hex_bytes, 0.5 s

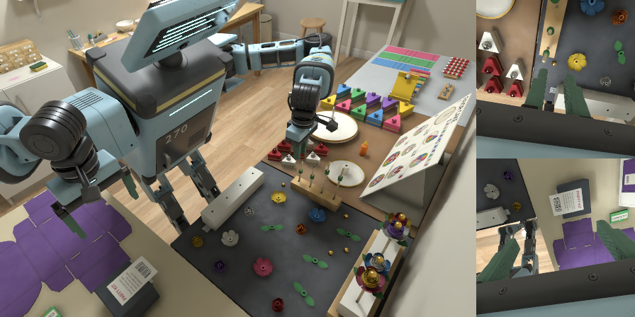R -297 455 346, 0 100 0, -65 0 -76, 110. L 154 628 678, 0 100 1, -65 1 -76, 24. Base. Camera 819, -5 68 73, 100 7 0

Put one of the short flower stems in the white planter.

80080080080080080000080E70E927800800800C72800800800
